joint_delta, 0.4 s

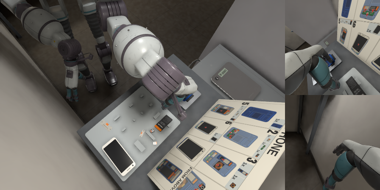R joints -12 12 -29 105 -38 -66 78, 337 -122 573, 1 1 -100, 82 -57 0, 119, tips 21 -14 152, 30 130 154, 6 130 155. L joints 38 -8 3 89 -43 -115 82, 685 258 883, 3 -11 -99, 18 -98 11, 53, tips 22 -8 153, 22 -108 154, 9 -54 92. Torso joints 549. Base. Camera 832 25 1482, -33 19 -93, 38 92 5

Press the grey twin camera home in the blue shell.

R502499500501500498498500t500500500i500500500m500500500 L498506497492519500512501t500500501i499500500m500500500 T499 B500500500
